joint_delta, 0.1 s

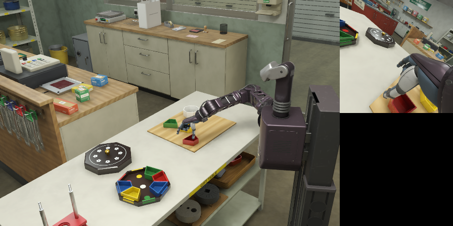R joints 47 78 -54 127 42 -56 70, 477 -264 97, 21 19 -96, 97 -16 18, 49, tips 12 -3 105, 12 82 105, 5 36 62, -9 34 55, -18 33 50. Torso joints 590. Base. Camera 220 1241 1013, 19 -87 -46, -98 -19 -5

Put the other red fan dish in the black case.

R467562508505502539604501t500500500i500501500m500500500r500500500l500500500
